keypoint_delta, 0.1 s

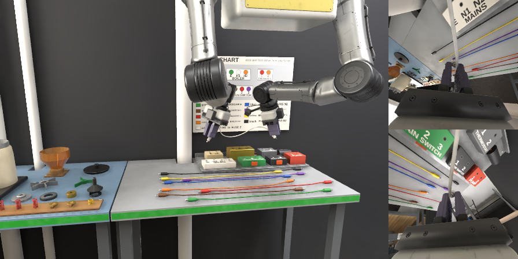R 335 198 1007, 32 94 13, 45 -27 85, 11. L 61 197 958, -32 95 0, 72 25 -65, 11. Base. Camera 368, 0 19 98, 100 0 0

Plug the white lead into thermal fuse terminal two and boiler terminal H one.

R490486535475502518470509497 L495486535517502528529508510 B500500500
